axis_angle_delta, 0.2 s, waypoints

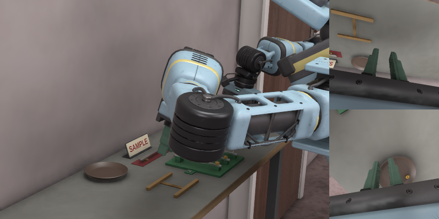R 472 -231 64, 20 5 -98, 95 -25 18, 18. L 418 298 141, 29 4 -96, 0 100 4, 24. Base. Camera -168 1343 570, 48 -84 -27, -87 -50 3

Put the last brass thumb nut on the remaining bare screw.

right position: 1.2 -3.1 -0.3; rotation: -0.22 0.14 0.97 20.1
left position: 0.0 0.0 0.0
base: 0.0 0.0 0.0
